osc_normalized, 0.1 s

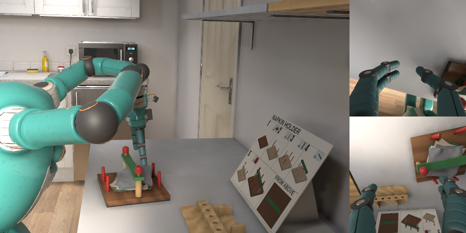R 424 -194 186, 13 4 -99, 1 100 4, 126, tips 0 -75 146, 12 73 147, -12 74 147. L 471 290 144, -1 0 -100, 26 -97 0, 34, tips 0 26 146, 12 -25 147, -12 -25 146. Base. Camera 295 -1336 559, 19 96 -22, 98 -19 3

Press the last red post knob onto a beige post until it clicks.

[0.017, -0.114, 0.008, -0.003, 0.023, 0.000, -1.00, 0.000, 0.000, 0.000, 0.000, 0.000, 0.000, 0.000, 0.000, 0.000, 0.000, 0.000, 0.000, 0.000, 0.000, 0.000, 0.46, 0.000, 0.000, 0.000, 0.000, 0.000, 0.000, 0.000, 0.000, 0.000, 0.000, 0.000, 0.000]
